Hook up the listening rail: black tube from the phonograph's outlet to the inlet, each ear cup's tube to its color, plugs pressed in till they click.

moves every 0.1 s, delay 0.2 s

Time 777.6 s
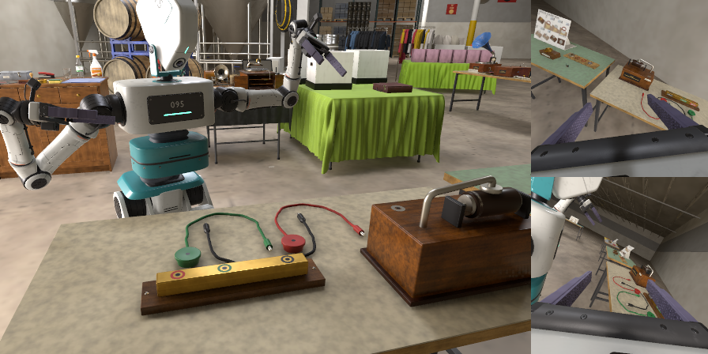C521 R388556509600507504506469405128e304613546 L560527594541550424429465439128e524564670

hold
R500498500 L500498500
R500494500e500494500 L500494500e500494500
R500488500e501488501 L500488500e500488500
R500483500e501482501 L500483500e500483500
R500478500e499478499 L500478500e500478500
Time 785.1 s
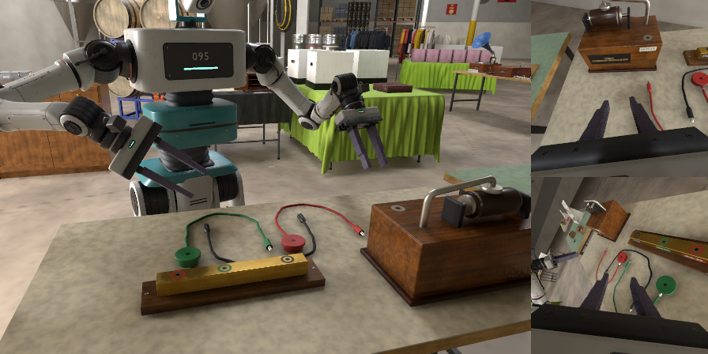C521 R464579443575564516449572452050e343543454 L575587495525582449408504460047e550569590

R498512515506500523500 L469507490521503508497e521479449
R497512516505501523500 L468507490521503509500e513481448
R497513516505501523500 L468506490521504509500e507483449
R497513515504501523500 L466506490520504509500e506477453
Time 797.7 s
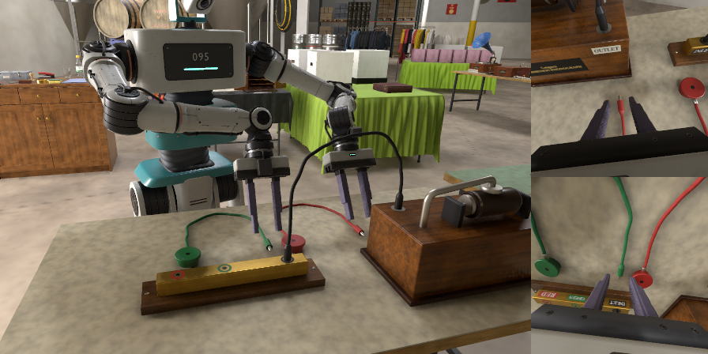C521 R503610446511590457597500524045e427538444 L562609463516585449405500470045e565550572

R501518501 L499519501
R501515501 L500515500
R501511501 L500510500
R500506500500500500470 L500505501500500500460
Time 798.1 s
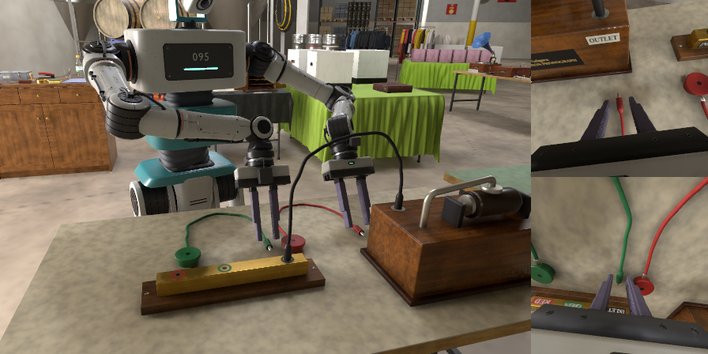C521 R503616446510590458597500524031e428541446 L562616464516585449405500470045e564552572

L500502500500500500460
L500501500500500500460
hold
hold
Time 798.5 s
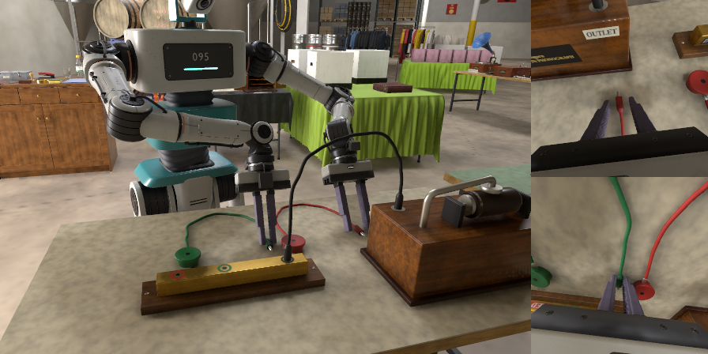C521 R503618446510590458597500524015e428542446 L562618464516585449405500470045e564553572

L500499500500500500474
hold
hold
R500498500
R500487500501501500500
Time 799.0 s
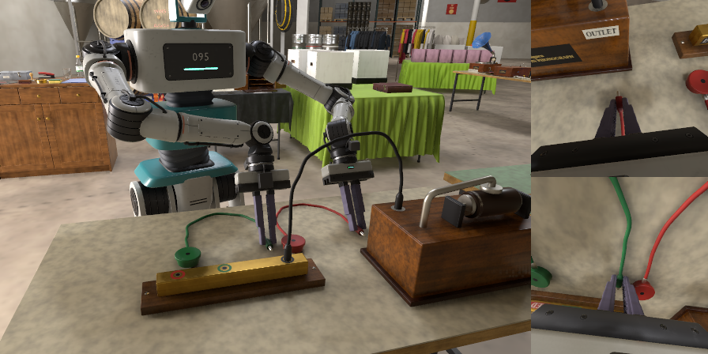C521 R503618446510590458597500524015e428542446 L562618464516585449405500470015e564553572

R501473499502503500500
R502469499506509501500 L500500500
R503472499510515502500
R503477498513518502500
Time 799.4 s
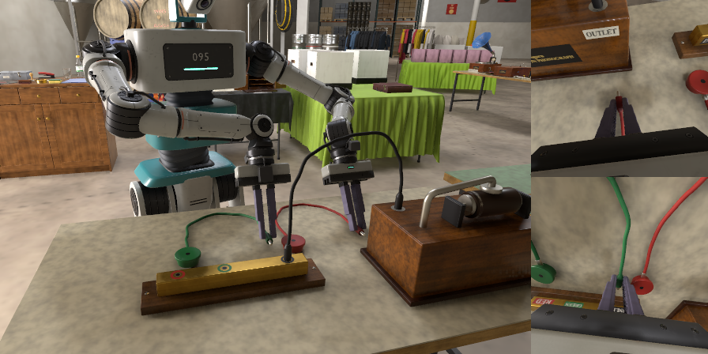C521 R503612446510591459598499522015e428539445 L562618464516585449405500470015e564553572

R503481497513519501500
R502483495513519499500e504498502
R500484494513519498500e498499499
R498486492513519497500e496500497
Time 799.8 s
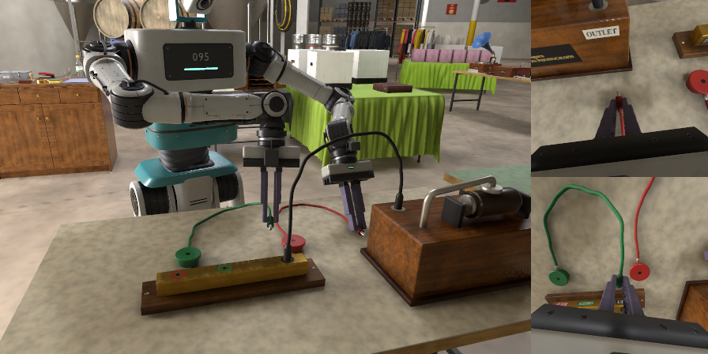C521 R504602445499597475600500496015e432535446 L562618464516585449405500470015e564553572

R498486490512519496500e493499495
R496488488512519496500
R496489487512519495500
R495492486512520494500
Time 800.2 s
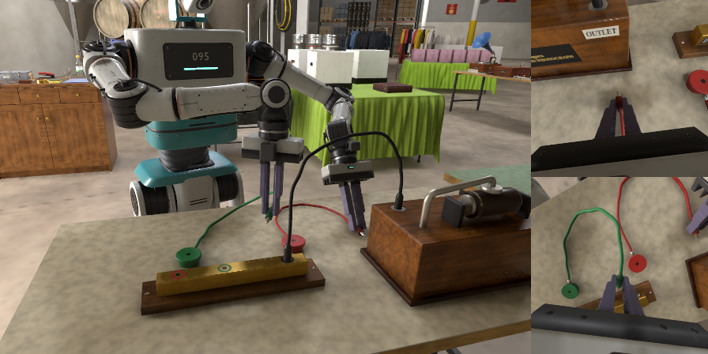C521 R504594441499600498593500464015e429534444 L562618464516585449405500470015e564553572

R494493486511520493500
R493494486511519492500
R493495486510518491500
R492496485509519490500
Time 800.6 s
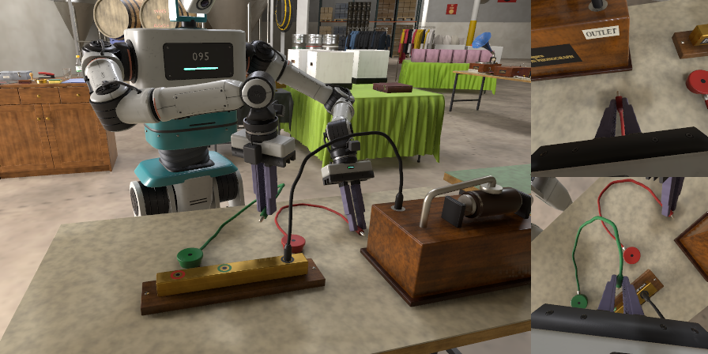C521 R502591436509599512580500440015e423536441 L562618464516585449405500470015e564553572

R492497485509519490500
R491497485508518490500
R491497486507518489500
R491497486506519488500
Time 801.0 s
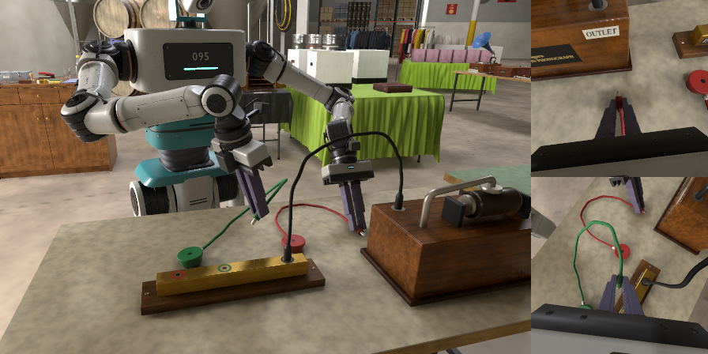C521 R498589429528594521559500420015e409541438 L562618464516585449405500470015e564553572

R490497486506518488500
R490497486505518488500
R490498486504518488500
R490498487502517488500
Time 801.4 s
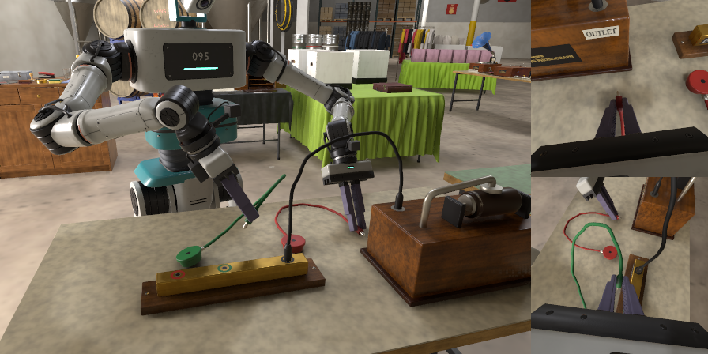C521 R494588423550585518535500406015e393547438 L562618464516585449405500470015e564553572

R489498487502517488500
R489499488501518488500
R490500488500518488500
R490501488499517488500e471513518
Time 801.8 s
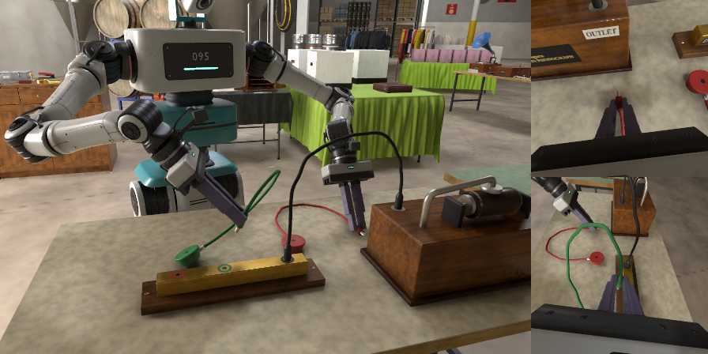C521 R488586416570572503504501400014e372554444 L562618464516585449405500470015e564553572

R490502489499517488500
R490504489498517488500
R491506488497516489500
R494513488497514491500
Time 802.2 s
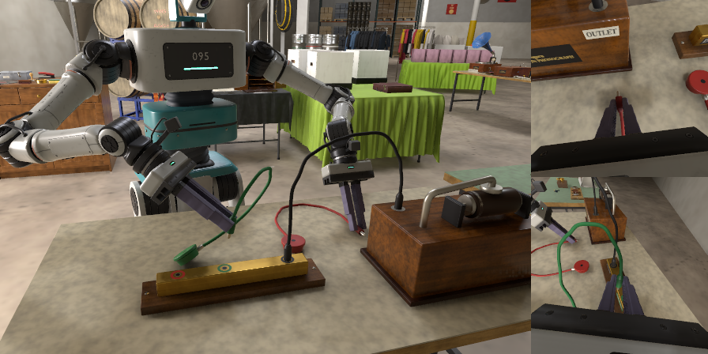C521 R484587411579560485480501402014e363558450 L562618464516585449405500470015e564553572

R496520488497512492500
R500519492498507495500
R502514497499503499500
R502508499
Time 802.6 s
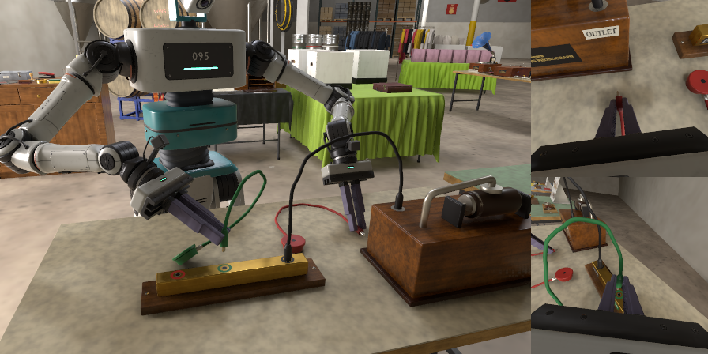C521 R481592406581547465460501408014e358566459 L562618464516585449405500470014e564553572

R501504499
hold
hold
hold
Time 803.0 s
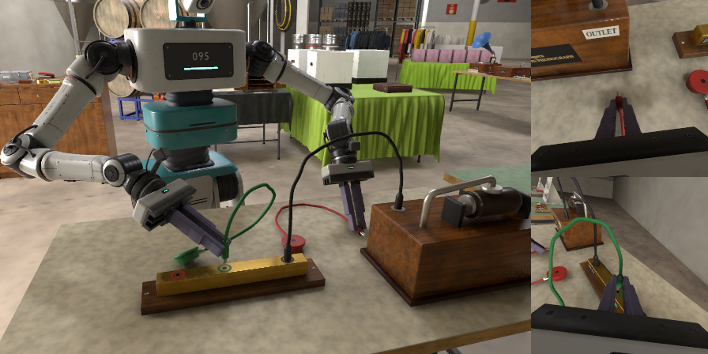C521 R482597405581546462458501409014e359569461 L562618464516585449405500470014e564553572

hold
R499501500499500499500
R499503500499500498500
R499504500499500497500
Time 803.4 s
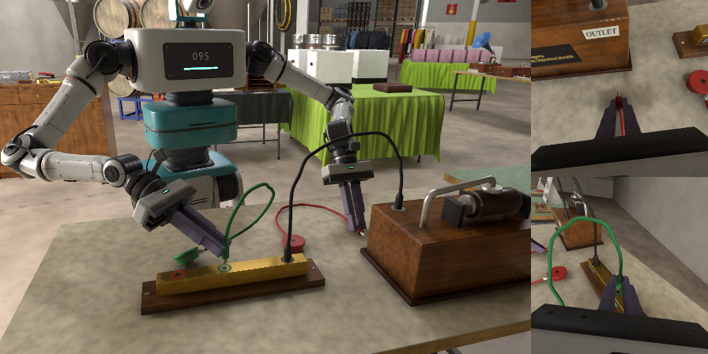C521 R482597405581546463458501409014e359569461 L562618464516585449405500470014e564553572

R499504500499500497500
R499506500499500499500
R499507500
R500509501500500501500
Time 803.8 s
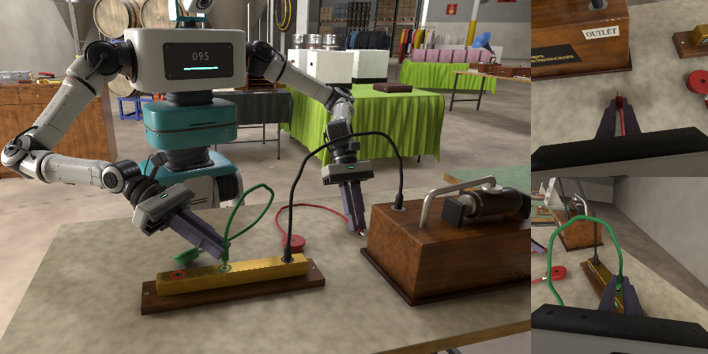C521 R482599405582542462458500409014e358570463 L562618464516585449405500470014e564553572

R500511500
R499515501502500502500
R499517501502500503500
R499518501502500504500
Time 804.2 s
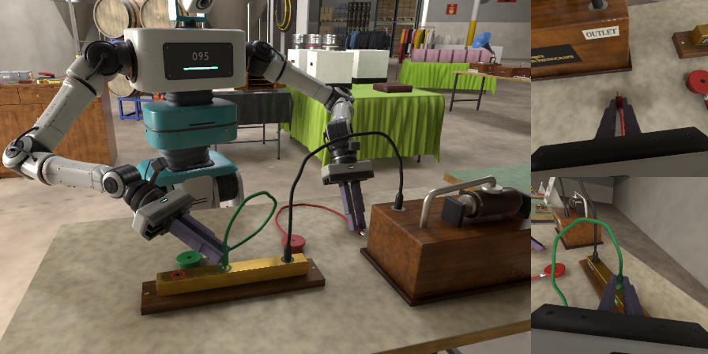C521 R482601405582542461458500409015e358571463 L562618464516585449405500470014e563553572

R499521501503500505500
hold
hold
hold
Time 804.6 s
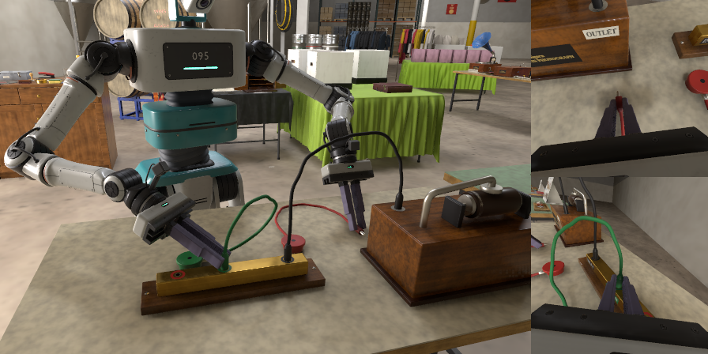C521 R482603405582543462458500409014e359571463 L561618464516585449405500470014e563553572

hold
hold
hold
hold
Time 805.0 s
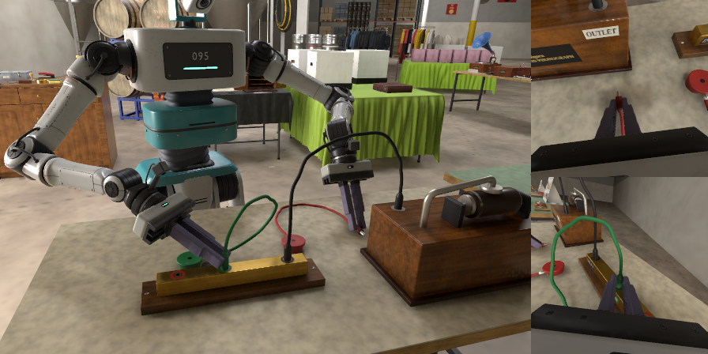C521 R482603405582543462458500409014e359571463 L561618464516585449405500470014e563553572

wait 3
R499509501501500502500
R500502500500500500530
R500500500
hold
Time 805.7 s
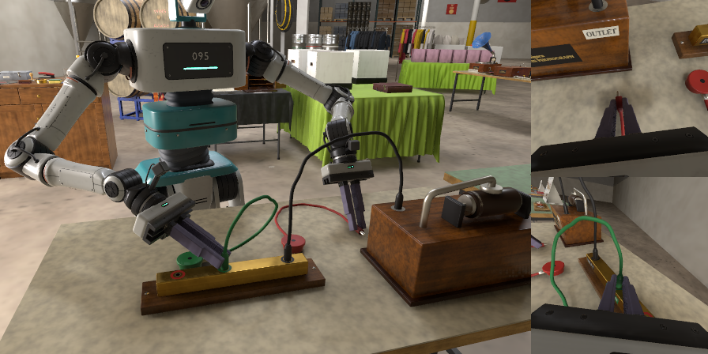C521 R482603405582542461458499409014e359571464 L562618464516585449405500470014e563553572

hold
hold
hold
R499499501 L500498500
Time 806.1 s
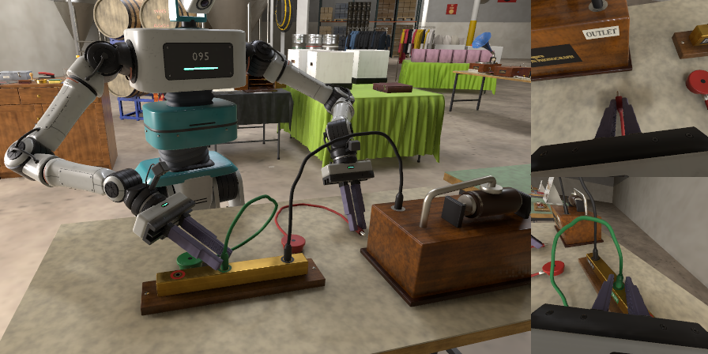C521 R482603405582543462458500409045e359571464 L562618464516585449405500470014e564553572

R495497503 L500486500
R489495505 L500471500500501499500
R477489509 L498459499501507497500
R467485512501501502500e466479505 L493453497501514495500
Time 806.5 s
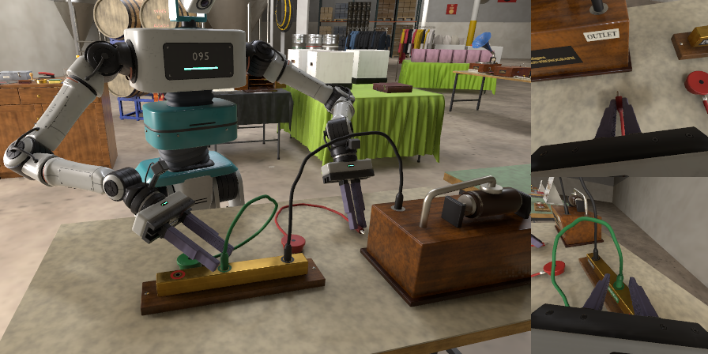C521 R481602405582543462458500409044e358571464 L562615464516585449405500470014e564552572

R460484509505504506500 L488457495501519492500
R457486503509506511500 L485466493501523490500
R457490496511508514500 L482475491500525489500
R457493489512510516500 L480481490500525488500
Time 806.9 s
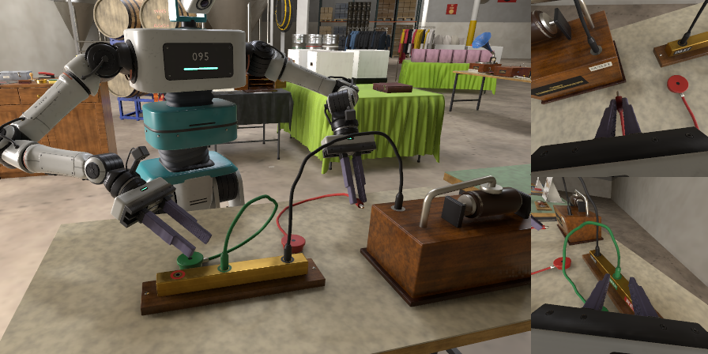C521 R467596409579547460455500411044e345563466 L559596463513584447401508488014e567545571

R458496484512510516500 L479484490499524488500
R458497481511511516500 L478485489499524488500
R458498480510511516500 L478484488499524488500
R459498481509511515500 L478484488498524488500
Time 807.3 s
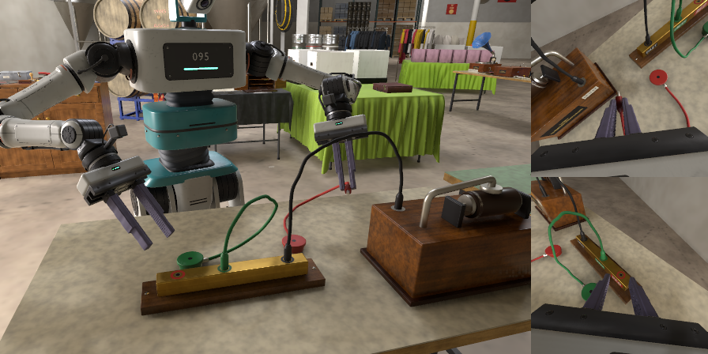C521 R448593406560570461443504418044e339550462 L550587459507582443407526525014e568542568

R465499484507508511500 L477484488498524488500
R474499487504504506500 L477484487497524487500
R485499493501502503500 L476483487497524486500e500491485
R495500498 L476483487496523486500
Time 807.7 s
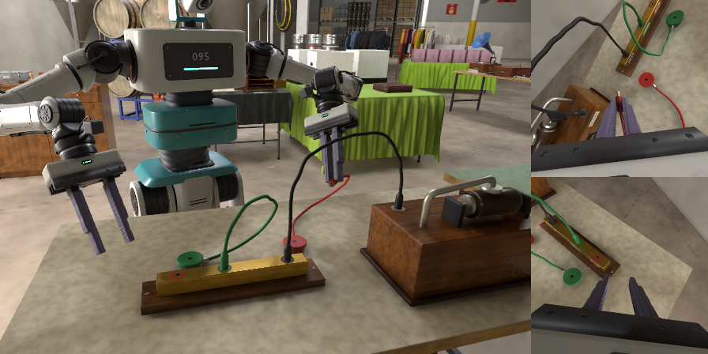C521 R429592397537586465430501428044e339544458 L539579453500579439433545559014e568540561

L475483486496523487500
L475483486496523486500
L474482486495522485500
L473483486495522486500
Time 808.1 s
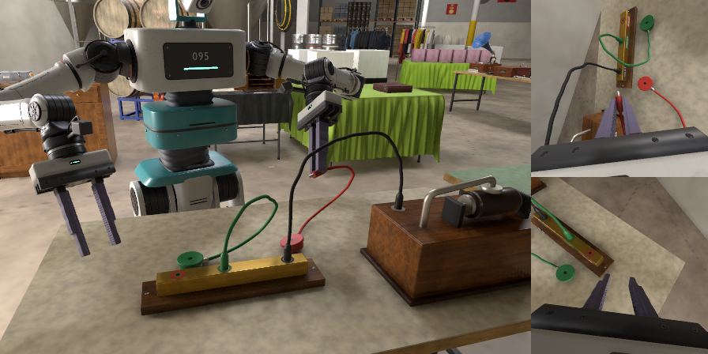C521 R427592396535586464429500429044e339543458 L529572447495576436464559573015e568537555

L472486484494522486500
L472489483494522485500
L471493482493522484500
L470498480493521485500
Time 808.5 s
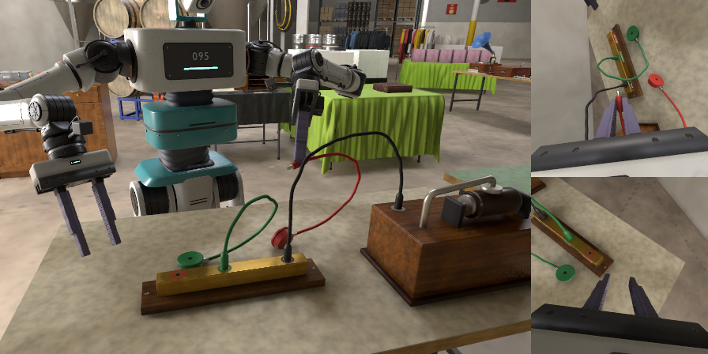C521 R427592396535586464429500429044e339543458 L516564440488572432509569572015e565533544

L472503479493521485500
L473506479492521484500
L474509479491520484500
L474511480491520484500
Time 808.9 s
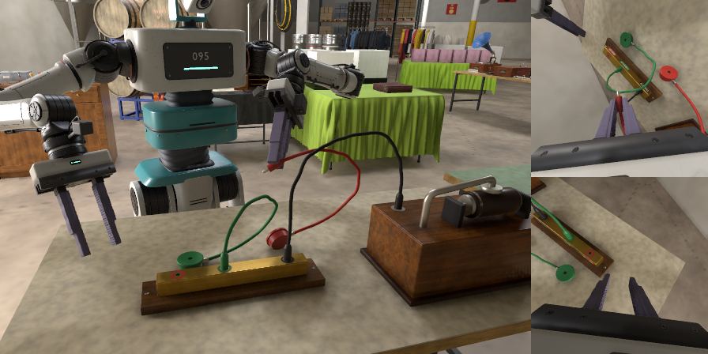C521 R427592396535586464429500429044e339543458 L504564432483569430543569558015e562533537

L474512480491520484500
L474512480491520484500
L474512481491519483500
L474512482490519483500
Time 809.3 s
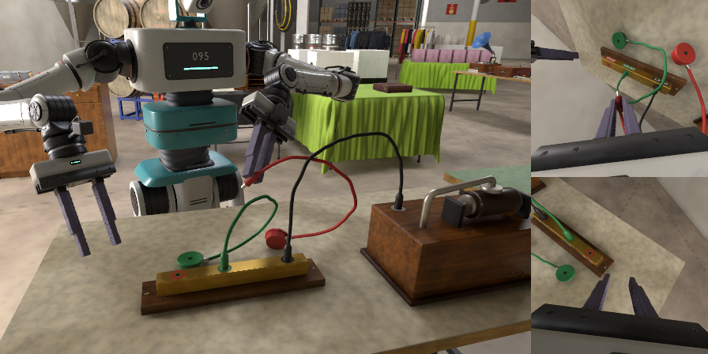C521 R427592396535586464429500429044e339543458 L493569423477565427574560530015e557534529

L473513483489519483500
L473513483489518483500
L473514483489517483500
L472516482488517483500
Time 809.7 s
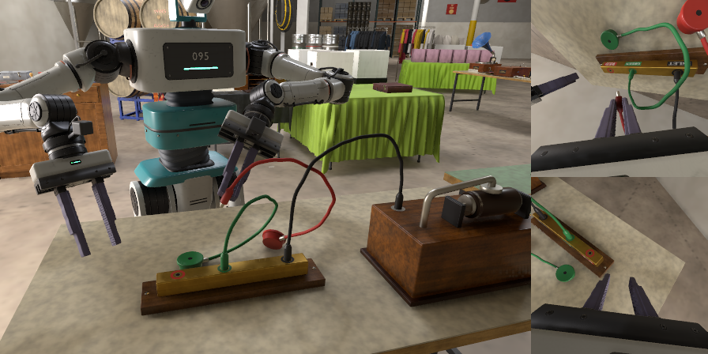C521 R427592396535586464429500429044e339544458 L481574414471560425591541497015e550534521

L470521481489517484500
L470527480490515486500
L476531481493510490500
L484532484496505494500
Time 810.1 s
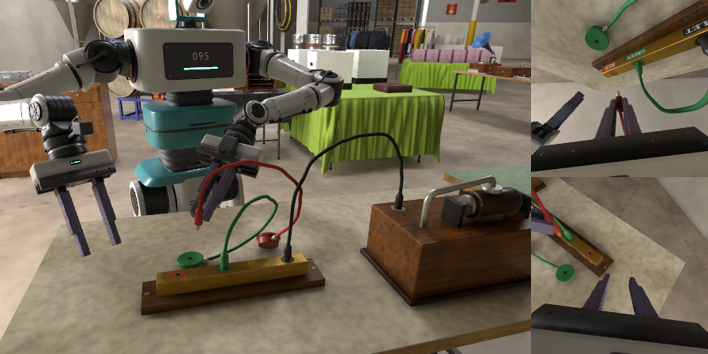C521 R427592396535586464429500429044e339544458 L468582406466555424594513467015e541535513

L492524490
L497514495
L499507499
L500504500
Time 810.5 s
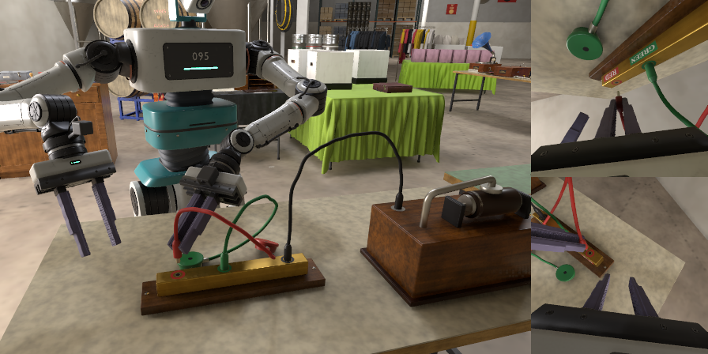C521 R427592396535586464429500429044e339543458 L460595399464553424590500457015e530541507

hold
hold
hold
hold
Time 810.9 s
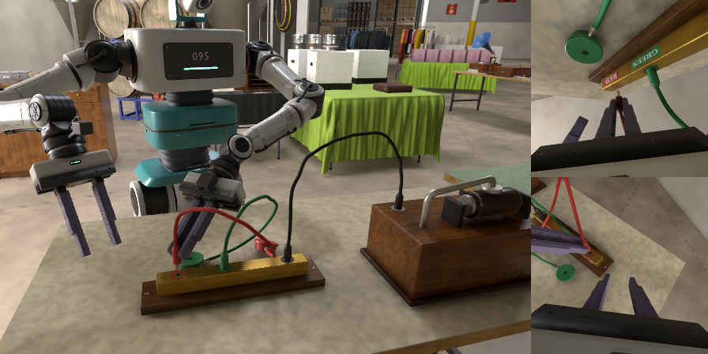C521 R427592396535586464429500429044e339543458 L460597399464553424591501458015e529542507

hold
L500502500
L500504500499500499500
L499505500
L499505500
L500506500
L500507500
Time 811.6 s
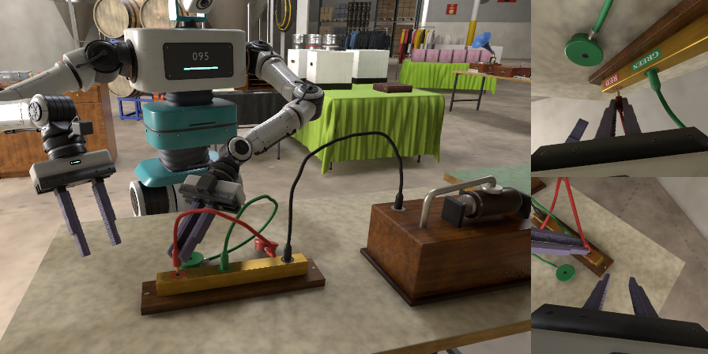C521 R427592396535586464429500429044e339543458 L459598399464553423591500458015e529543508

L500509500501500499500
L500511500
L501514501502500499500
L501516501503500499500
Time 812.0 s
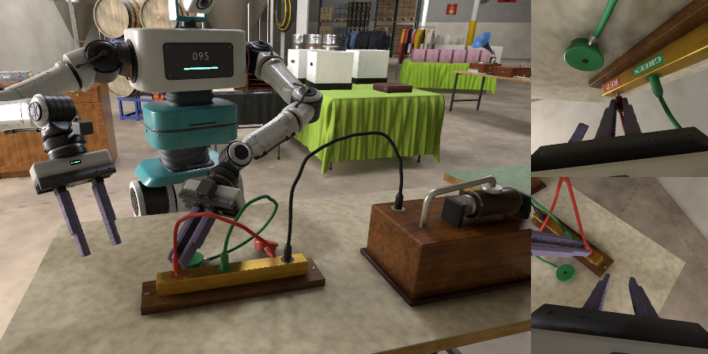C521 R427592396535586464429500429044e339543458 L459601399464553423591499458015e528545508

L501517501504499498500
L501518501504499498500
L502515502
hold
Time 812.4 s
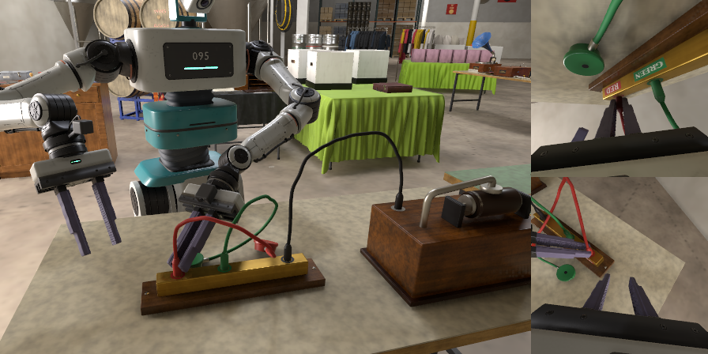C521 R427592396535586464429500429044e339543458 L459604399465554424591499458014e527545507

hold
L501508501502500499500
L501502500500499499530
L500500499
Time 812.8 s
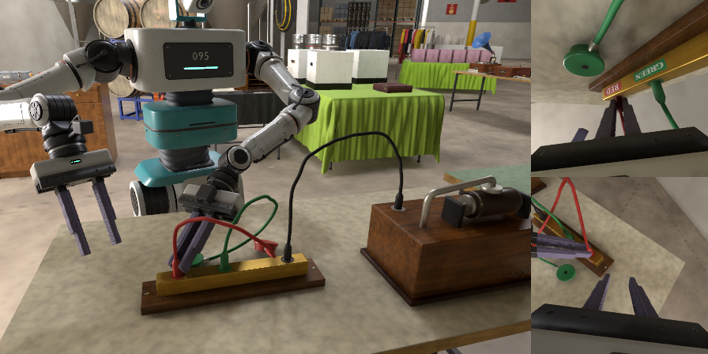C521 R427592396535586464429500429044e339543458 L459604399465554424591499458014e527546507

hold
hold
L500500500500501500500
hold
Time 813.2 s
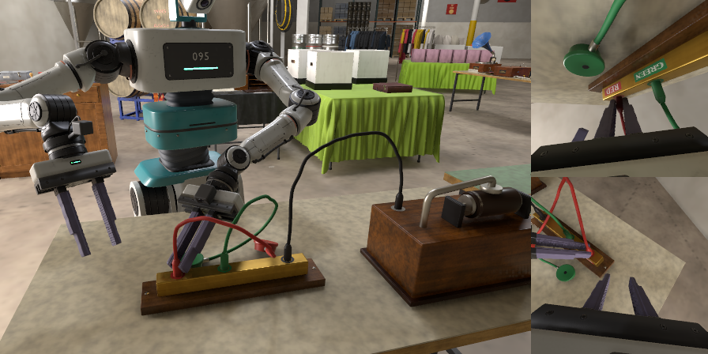C521 R427592396535586464429500429044e339544458 L459604399466554423591499458027e527547508

L501500501
L502498504
L504494508
L507488516
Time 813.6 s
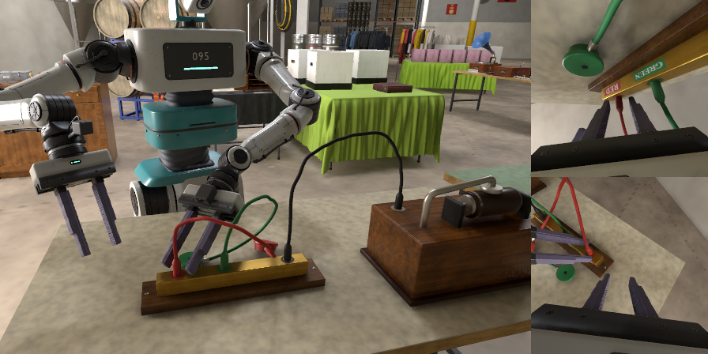C521 R427592396535586464429500429044e339543458 L459604399465554423591499458044e528546508

L509482523
L508476526
L504471526
L496467521
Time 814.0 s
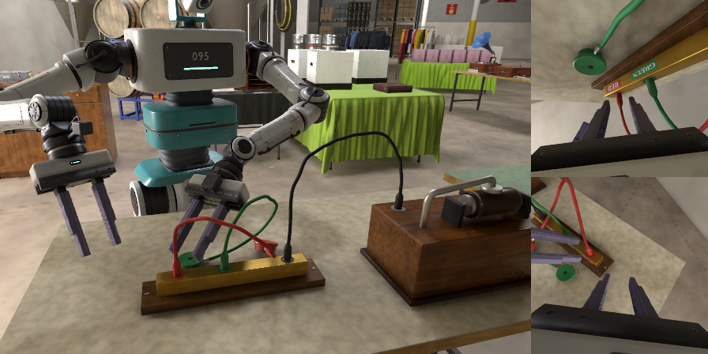C521 R427592396535586464429500429044e339543458 L463597407465554423591499458044e538544513

L489466515
L486471508
L488479503
L492489501
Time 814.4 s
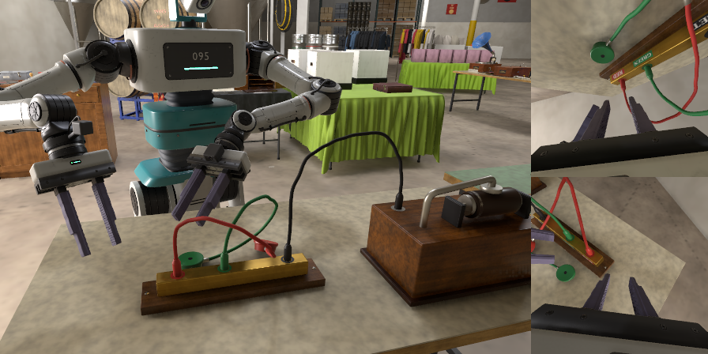C521 R427592396535586464429500429044e339543458 L461585415465554423591499458044e542540515

hold
hold
hold
hold
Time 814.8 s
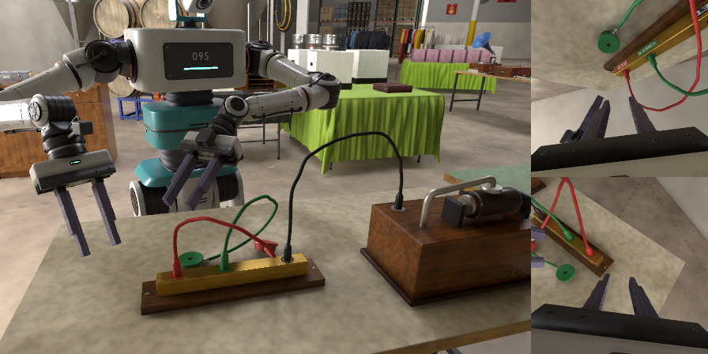C521 R427592396535586464429500429044e339543458 L458579416465554423591499458044e541537513

hold
hold
hold
hold
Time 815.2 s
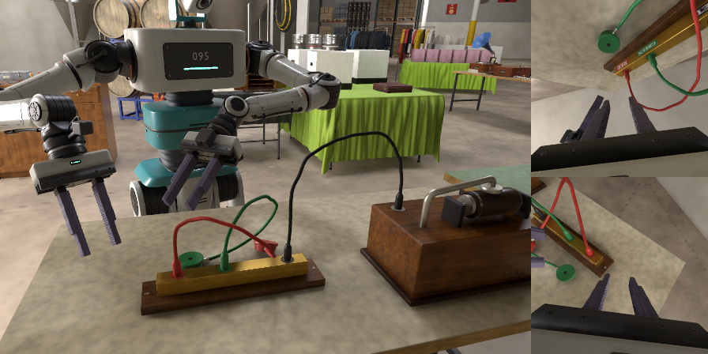C521 R427592396535586464429500429044e339543458 L458579416465554423591499458044e541537513

hold
hold
